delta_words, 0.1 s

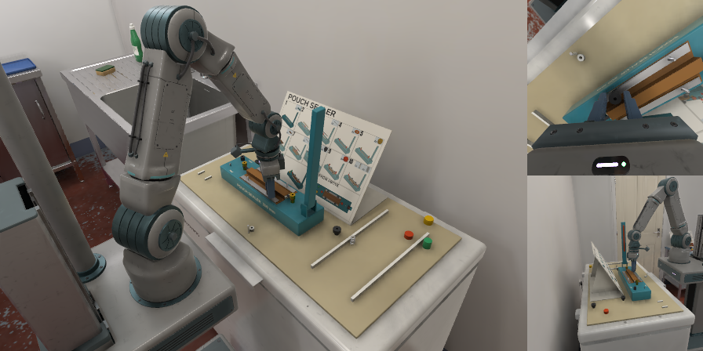R -22 671 861, 0 100 0, -15 0 99, 31. Base. Camera 764, -4 58 81, 100 6 0

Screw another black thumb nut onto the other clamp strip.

R up 9 near 2 tipaway 0 B500500500
